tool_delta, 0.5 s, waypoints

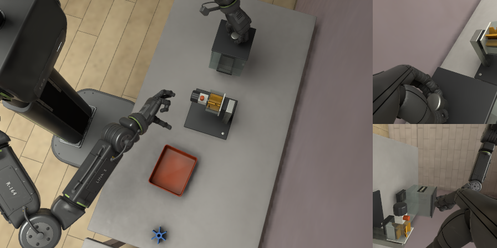R -51 983 296, 77 64 5, 5 -14 99, 81, tips 13 -11 103, 20 89 104, 5 90 105, -9 33 56, -18 32 50. L 163 1018 567, -1 100 0, -73 0 68, 19, tips 13 -22 104, 20 -53 105, 5 -55 105, -9 -36 47, -18 -35 42. Base. Camera 1251, 0 97 25, 100 0 0

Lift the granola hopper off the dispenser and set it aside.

R500500500500500500500t500500500i500500500m500500500r500500500l500500500 L500500517500500500485t500486496i498506498m500507497r500500500l500500500 B500500500
